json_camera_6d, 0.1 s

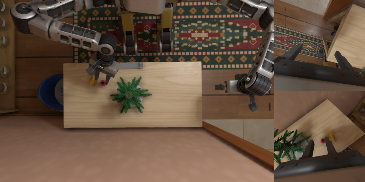R -151 -51 920, -23 55 80, -91 -42 3, 37. L 402 -19 904, 2 1 100, -100 7 2, 110. Camera 1836, -3 -1 -100
{"right": {"position": [-0.151, -0.051, 0.920], "rotation": [-0.349, 0.723, -0.596, -0.909, -0.415, 0.029], "gripper": 0.037}, "left": {"position": [0.402, -0.019, 0.904], "rotation": [0.073, 0.997, -0.013, -0.997, 0.073, 0.024], "gripper": 0.110}}

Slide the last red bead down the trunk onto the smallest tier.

{"right": {"position": [-0.161, -0.047, 0.962], "rotation": [-0.348, 0.727, -0.591, -0.911, -0.412, 0.029], "gripper": 0.037}, "left": {"position": [0.402, -0.019, 0.904], "rotation": [0.072, 0.997, -0.013, -0.997, 0.073, 0.024], "gripper": 0.110}}
